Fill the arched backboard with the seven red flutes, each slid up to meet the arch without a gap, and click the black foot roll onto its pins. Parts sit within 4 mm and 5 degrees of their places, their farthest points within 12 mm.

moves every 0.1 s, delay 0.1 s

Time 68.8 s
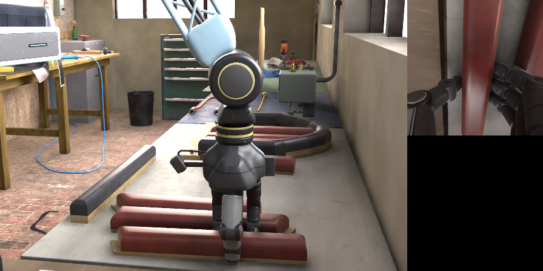C513 R516593457501600503512497599043t500468674i530535677m500534677r470534677e449429459

R500466502500499500500i500481496m500482496r500483497
R499459507500498500500i500483496
R499460521500495500500
R497468536500491500500
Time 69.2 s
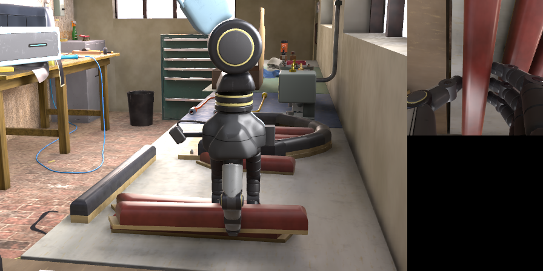C513 R515579459501600503510497599040t500468674i530532678m500531677r470531677e444420460

R498478548500485501500
R497485552500482501500
R497491554501481501500
R497494552501481501500
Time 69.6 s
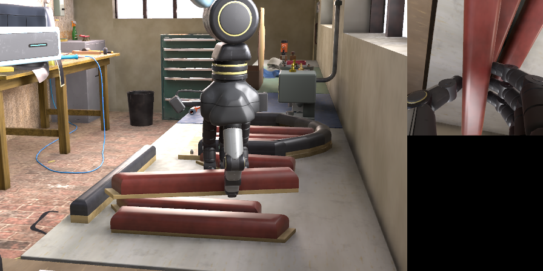C513 R514571478501600503489497599040t500468674i530532678m500531677r470531677e443410468

R497496551501480501500
R497497551500480501500
R497498551500480500500
R497499550500480500500
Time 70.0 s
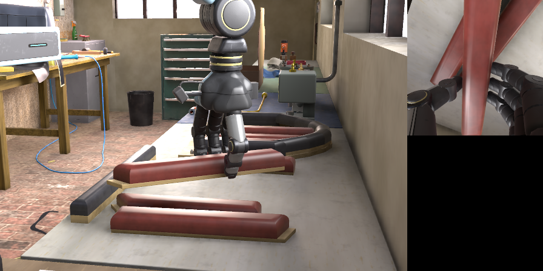C513 R513569499499600503462497592040t500468674i530532678m500531677r470531677e447407476

R497500549501480501500
R497499549501481501500
R497499549500481501500
R496499549500480500500
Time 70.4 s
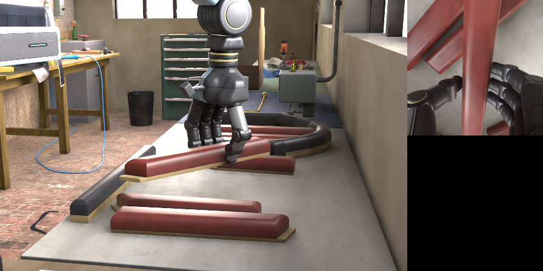C513 R512569520498600503438496578040t500468674i530532678m500531677r470531677e452407483

R497500550500480500500
R497500549500480501500
R497500549500481501500e515503526
R497499549500481500500e514503525
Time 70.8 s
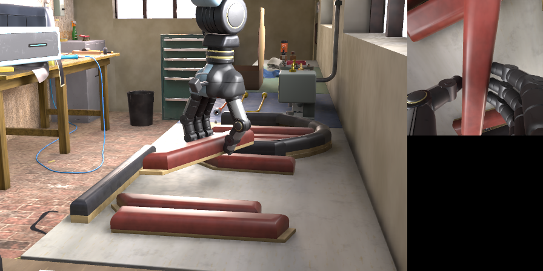C513 R511569540496600502418496557040t500468674i530532678m500531677r470531677e458408492

R497499549500480500500e514505525
R497499549500480500500e515507523
R497500549500480500500e515508524
R497500549500481500500
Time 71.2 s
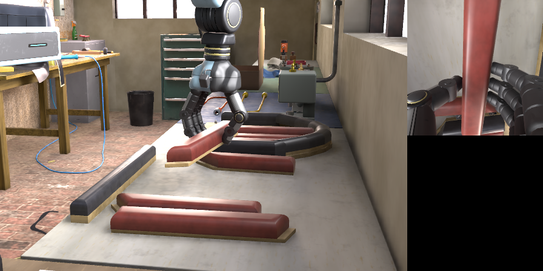C513 R510569560496600500405496532040t500468674i530532678m500531677r470531677e464410503

R497499549500481500500
R497499549500480500500
R496499549500480500500
R497499550500480500500
